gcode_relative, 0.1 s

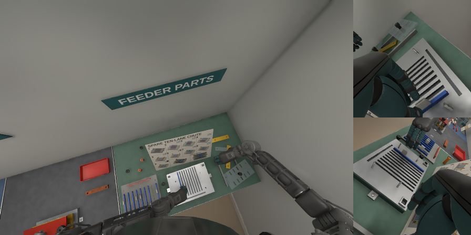R 251 -297 142, 0 0 -100, -38 93 0, 42, tips 15 19 124, 21 75 125, 4 76 125, -12 76 122. L 52 -23 83, 13 -1 -99, -28 96 -5, 12, tips 15 -33 124, 21 -60 125, 4 -60 125, -13 -61 122. Base. Head 0 69. Camera 216 0 992, 36 0 -93, 0 -100 0

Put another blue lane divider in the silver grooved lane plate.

T2 G91 G1 X-6.5 Y20.6 Z1.1 A0.6 B0.8 C0.3 S12.0
